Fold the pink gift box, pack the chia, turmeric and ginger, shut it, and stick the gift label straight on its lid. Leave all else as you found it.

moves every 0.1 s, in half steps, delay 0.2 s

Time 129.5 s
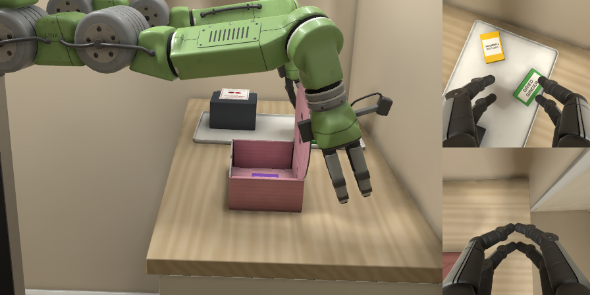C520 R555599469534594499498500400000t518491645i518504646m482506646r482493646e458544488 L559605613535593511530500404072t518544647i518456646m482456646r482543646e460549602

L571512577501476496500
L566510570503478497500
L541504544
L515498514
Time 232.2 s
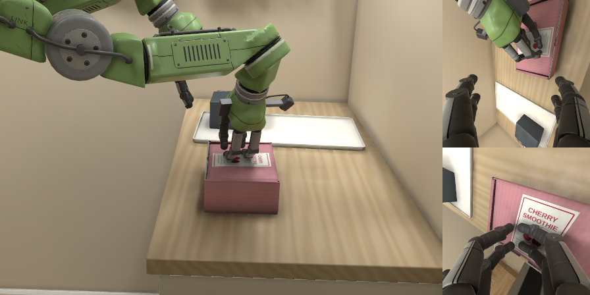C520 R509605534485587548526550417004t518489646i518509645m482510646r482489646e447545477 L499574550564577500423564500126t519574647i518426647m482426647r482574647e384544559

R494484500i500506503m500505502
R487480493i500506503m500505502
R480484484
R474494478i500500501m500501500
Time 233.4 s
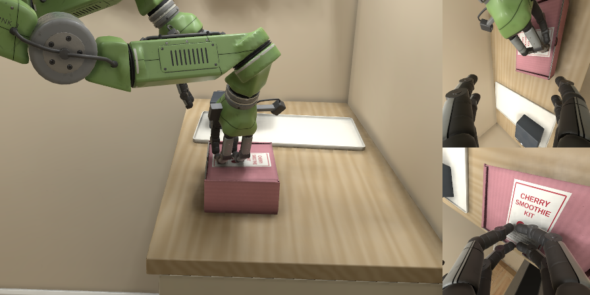C520 R505606529486587548526550417001t518489646i518506644m482507645r482489646e442546474 L499574550564577500423564500126t519574647i518426647m482426647r482574647e384544559

R508454450496506499500t500486500i500517501m500516500r500486500
R511450429496508499500i500511500m500511500
R514450420494510500500
R515450419493510499500
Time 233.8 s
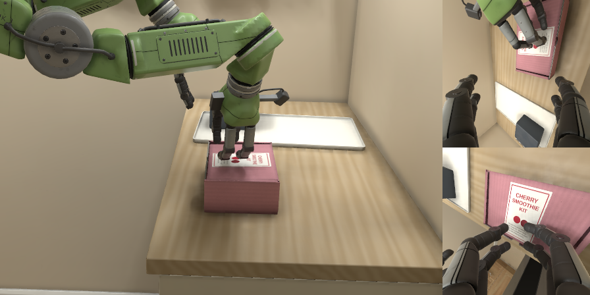C520 R506599523487588546524548416029t518478646i518523647m482522646r482479646e440544473 L499574550564577500423564500126t519574647i518426647m482426647r482574647e384544559

R518452419493510499500
R518452419493510499500
R516456424493508499500
R509470452494506500500
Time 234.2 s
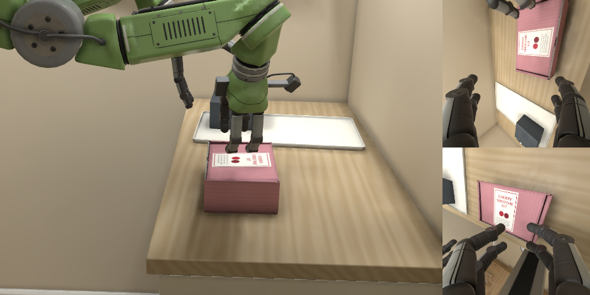C520 R510589506491590544518545412035t518474646i518526647m482525647r482475646e439539469 L499574550564577500423564500126t519574647i518426647m482426647r482574647e384544559

hold
hold
hold
R497500500
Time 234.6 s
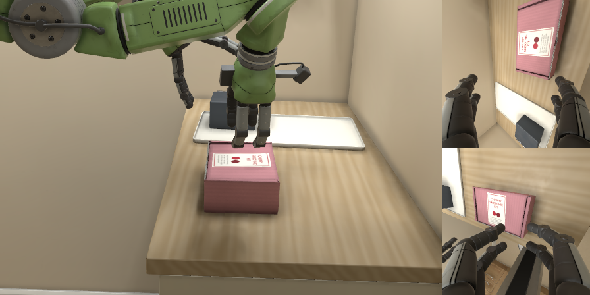C520 R512584497493591541515542410036t518474646i518526647m482525647r482475646e440535467 L499574550564577500423564500126t519574647i518426647m482426647r482574647e384544559

hold
L494498500
L493496499
hold
hold
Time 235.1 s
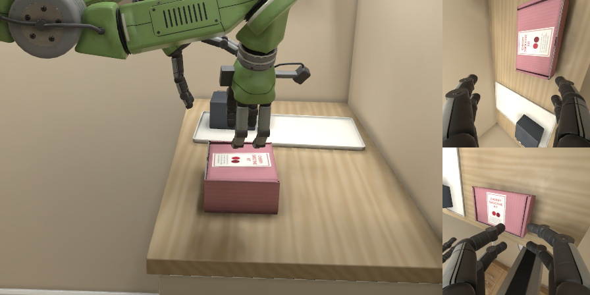C520 R512584497493591541515542410036t518474646i518526647m482525647r482475646e440535467 L499574550564577500423564500126t519574647i518426647m482426647r482574647e384544559

hold
hold
hold
hold
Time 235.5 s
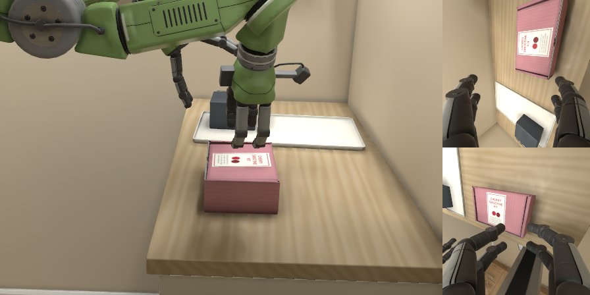C520 R512584497493591541515542410036t518474646i518526647m482525647r482475646e440535467 L498573550564577500423564500126t519574647i518426647m482426647r482574647e384544559

hold
hold
hold
hold
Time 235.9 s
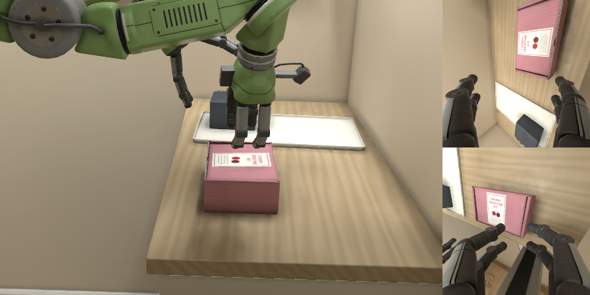C520 R512584497493591541515542410036t518474646i518526647m482525647r482475646e440535467 L498573550564577500423564500126t519574647i518426647m482426647r482574647e384544559

done
